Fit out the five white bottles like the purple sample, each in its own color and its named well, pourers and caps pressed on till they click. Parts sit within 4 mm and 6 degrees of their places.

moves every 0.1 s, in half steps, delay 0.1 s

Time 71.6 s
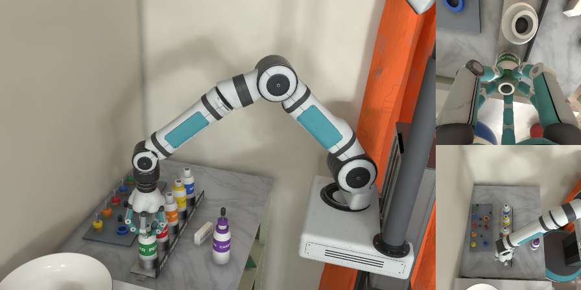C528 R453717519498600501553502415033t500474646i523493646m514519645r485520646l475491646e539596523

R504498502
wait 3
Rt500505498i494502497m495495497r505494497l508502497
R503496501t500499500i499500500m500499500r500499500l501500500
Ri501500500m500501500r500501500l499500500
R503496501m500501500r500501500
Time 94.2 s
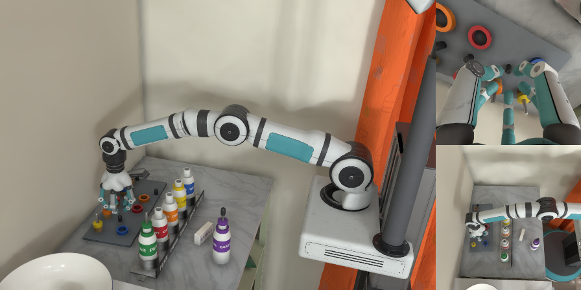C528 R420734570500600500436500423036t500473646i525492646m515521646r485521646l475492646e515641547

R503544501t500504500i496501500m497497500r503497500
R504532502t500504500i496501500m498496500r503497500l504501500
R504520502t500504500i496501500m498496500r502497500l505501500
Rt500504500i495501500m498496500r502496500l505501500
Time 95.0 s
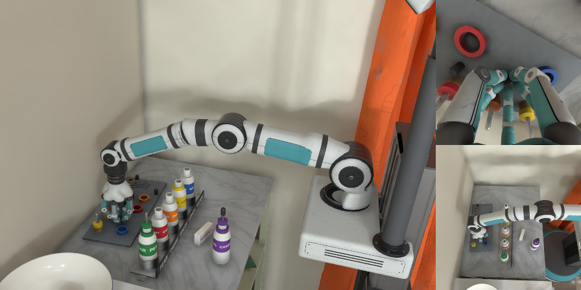C528 R420744570500600500436500423016t500484646i515495647m509512647r490513647l486495647e514647547

Rt500505500i495502500m497496500r503496500
Rt500501500i500500499m500500499r503496500l501500499
Rt500503498i494502496m496495496r503496497l507502496
Rt500507496i488503493m493491493r506491493l512504493
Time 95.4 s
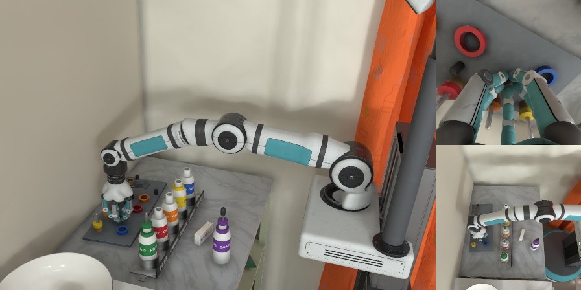C528 R420744570500600500436500423012t500486647i514496648m509511647r492511648l487496648e514647547

Rt500511494i483505490m490486491r509488490l517506490
R503494501t500511494m490487491
R504472499t500510494
R508448494
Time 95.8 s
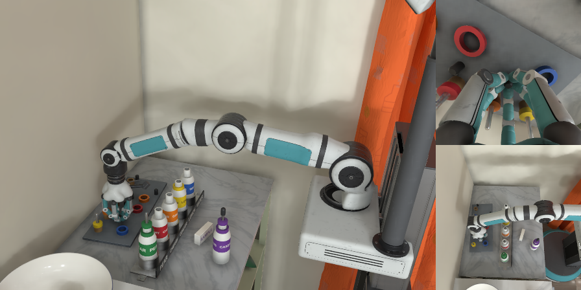C528 R420743570500600500436500423009t500487646i512496647m508510646r493510646l488496647e514647547

R523432470
R539428444
R547426431
R549430430
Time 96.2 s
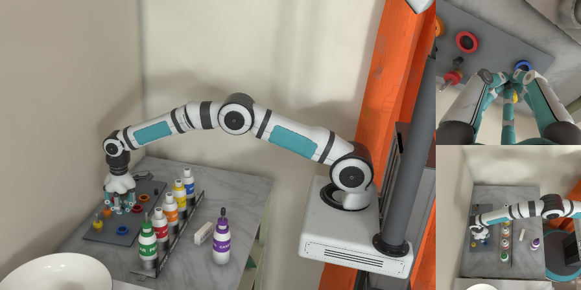C528 R426729561500600500436500423008t500488646i512497646m508509646r493510646l488496647e518630544

R549432430
R549432430
R549430427i484503491m489489491
R550430429
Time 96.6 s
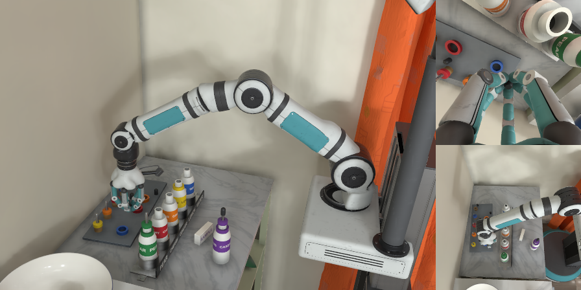C528 R436714545499600500436500423008t500488646i512497646m508509646r493510646l488496647e527610536

R549432430
R548432428
R548434428
R545440435
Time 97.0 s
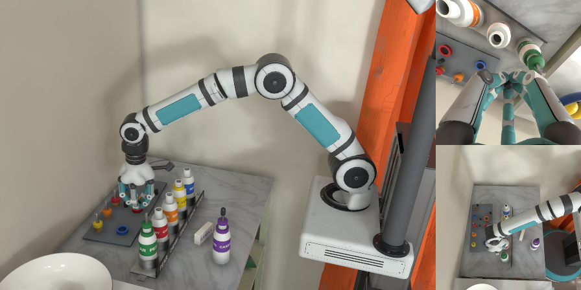C528 R446700529500600500436500423008t500488646i512497647m508509646r493510646l488496647e539596528

R535458452
R524478469
R513492484i484502491m488490491l517505490
hold
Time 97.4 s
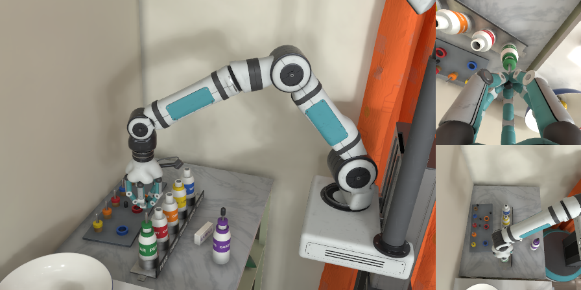C528 R453692519500600500436500423008t500488646i512497647m508509646r493510646l488496647e547589524

hold
hold
R504508502501500502500
R502520503501500504500
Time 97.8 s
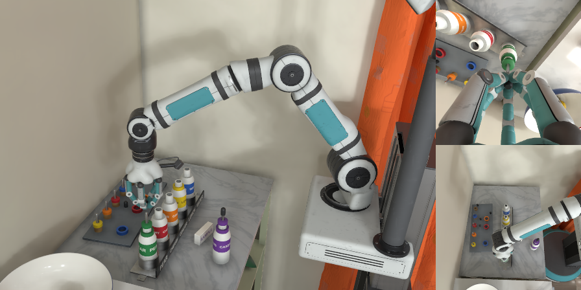C528 R453692519500600500436500423008t500488646i512497647m508510646r492510646l488496647e547589524

R502520503
R501516502501500502500
R503514501
R503512501
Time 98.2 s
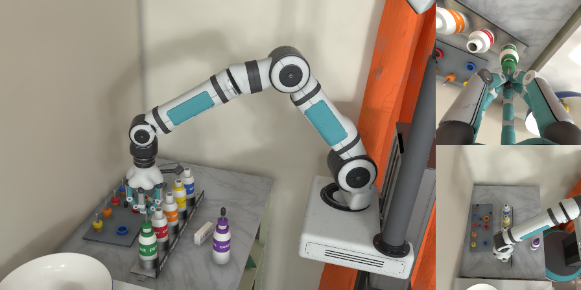C528 R453697519498600501436500423008t500488646i512497647m508510646r492510646l488496647e546590524

R504514502
R504516502i484501491r509489491l517506489
R501516502
R501516502
